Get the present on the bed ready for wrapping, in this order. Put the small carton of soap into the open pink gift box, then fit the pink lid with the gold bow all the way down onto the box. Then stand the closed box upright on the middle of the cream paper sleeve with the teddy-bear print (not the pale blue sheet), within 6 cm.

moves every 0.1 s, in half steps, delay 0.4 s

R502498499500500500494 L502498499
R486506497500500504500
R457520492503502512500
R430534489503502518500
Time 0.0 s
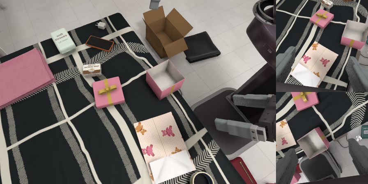C563 R511598388483597480487518598094e571499381 L556599285436567538568524569094e625501274

R409542485503502523500
R397546483505502526500
R392550481506504530500
R390550482505504533500
R390548482505504531500
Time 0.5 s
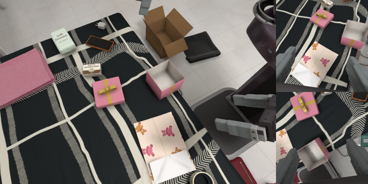C563 R500604387474595482487515598088e566503381 L556599285437567538568524569094e625501274

R388546483505504531500
R388546483505504533500
R393544485505504531500
R402540485506502528500
R416530486504502524500
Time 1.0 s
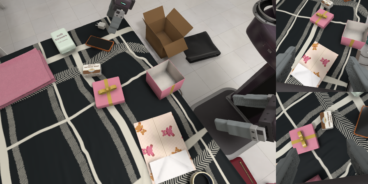C563 R470618382451586487487508599088e549519380 L556599285437567538568524569094e625501274

R434520489502502521500
R460510493502502514500
R484502498
hold
hold
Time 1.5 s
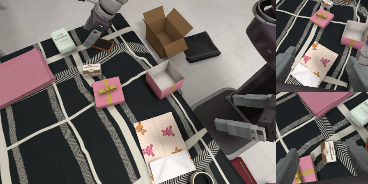C563 R443631378432573491488501599088e536546376 L556599285437567538568524569094e625501274

hold
hold
R501496497
R504494498
R504494498
hold
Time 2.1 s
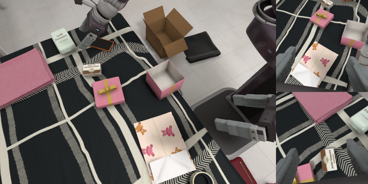C563 R441632377430571492488500599088e536549375 L556599285437567538568524569094e625501274

hold
hold
L504500498
R503504501e498506501 L504506498e500508500
R502516499e498518501 L502518499e500520500
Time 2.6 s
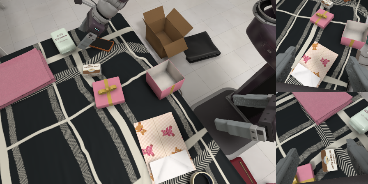C563 R441631377430571492488500599088e536548375 L556599285437567538568524569094e625501274

R502530499e500532500 L502530499e500532500
R502540499e500542500 L502540499e497540499
R504548498e500552500 L503550501e492548497
R504546498e500550500 L503548501e495548498
R502544499e500548500 L504546498e497546499
R503540501e500544500 L504542498e500544500
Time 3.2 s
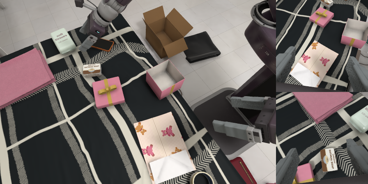C563 R441637377430571492489500599088e536555375 L556605285437567538568524569094e624508273

R504542500e500546500 L502544499e497546499
R502540499e500544500 L502542499e500544500
R502542499e497546499 L502544499e500546500
R502540499e500544500 L502542499e500544500
R502540499e500544500 L502540499e500542500
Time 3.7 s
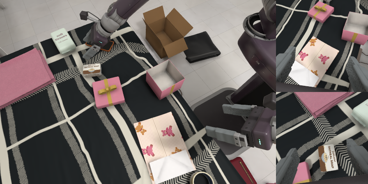C563 R441649377430571492488500599088e536565375 L556617285437567538568524569094e624518273

R502538499e500542500 L504538500e500542500
R504538498e500542500 L504540498e500542500
R502538499e500542500 L502540499e500542500
R502534499e500538500 L502536499e503540501
R503524501e500528500 L502526499e508532503
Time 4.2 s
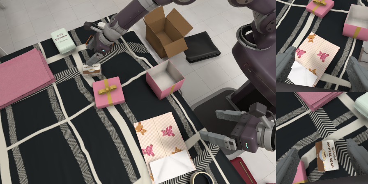C563 R441661377430571492489500599088e536577375 L556629285437567538568524569094e624530273

R503510501e500518500 L502512499
hold
hold
hold
hold
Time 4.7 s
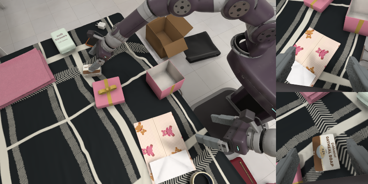C563 R441671377430571492489500599088e536588375 L556639285437567538568524569094e625542274

R502502499
R493516499
R483534496
R480550498
R482556499
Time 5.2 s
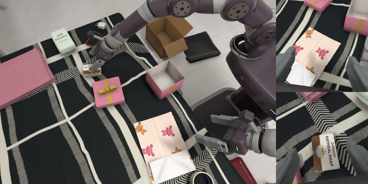C563 R441671377430571492489500599088e536588375 L556639285437567538568524569094e625542274

R489548500
R496534500
R500518500
hold
hold
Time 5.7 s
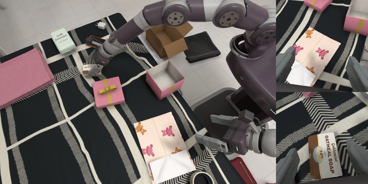C563 R437682377430571492488500599088e532599375 L556639285437567538568524569094e625542274

hold
R502498499500500500497
hold
R502496499500500500497
hold
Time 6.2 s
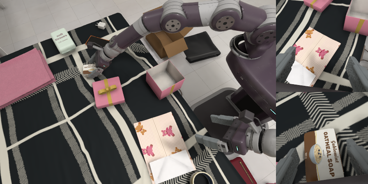C563 R436687377430571492488500599088e532604375 L556639285437567538568524569094e625542274

R502496499500500500497
hold
R503498501500500500497
hold
R502498499501500502497
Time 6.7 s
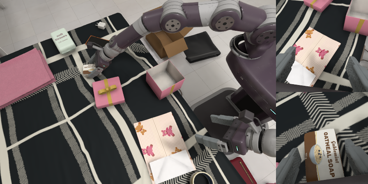C563 R436687377430571492488500599079e532604375 L556639285437567538568524569094e625542274

hold
R504496498500500500497
hold
R502496499500500500497
hold
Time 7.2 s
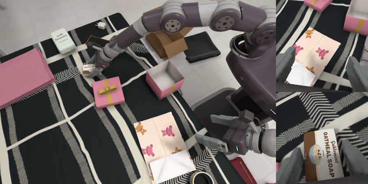C563 R436687377430571492488500599073e532605375 L556639285437567538568524569094e625542274

R503498501500500500497
hold
R502496499500500500497
hold
R502496499500500500497
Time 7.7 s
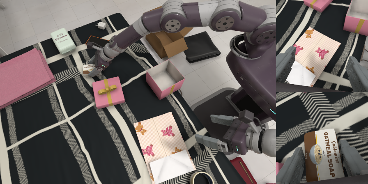C563 R436687377430571492488500599064e532604375 L556639285437567538568524569094e625542274

hold
hold
hold
R518480497502498499500
R532464493503496497500
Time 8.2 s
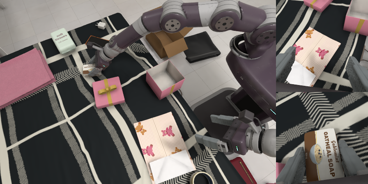C563 R436687377430571492488500599061e532604375 L556639285437567538568524569094e625542274

R545446489502492495500
R555436487502490490500
R565426485502490488500
R571422483503488488500
R579426481503488488500
R585432481503488488500
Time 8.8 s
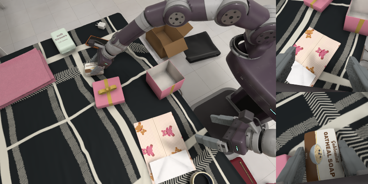C563 R443679376432573490484499599061e536590375 L556640285437567538568524569094e625542274

R593444479503488488500
R599456477503486488500
R604472475503486488500
R609484475503488486500
R611492474503488486500
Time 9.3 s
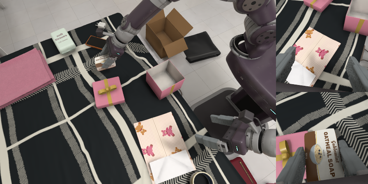C563 R460661372440579487475497597061e545568374 L556640285437567538568524569094e625542274

R611500474503486488500
R611502474503486488500
R612502476503488486500
R610502477503488488500
R603502477503488488500
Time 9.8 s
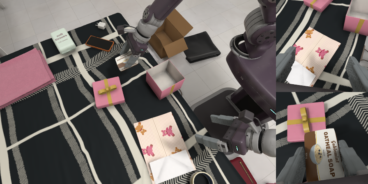C563 R487654366450585483464497593061e560552371 L556640285437567538568524569094e625542274

R593500479502488488500
R580502483502490490500
R564502486503492492500
R545500489501494493500
R526500495
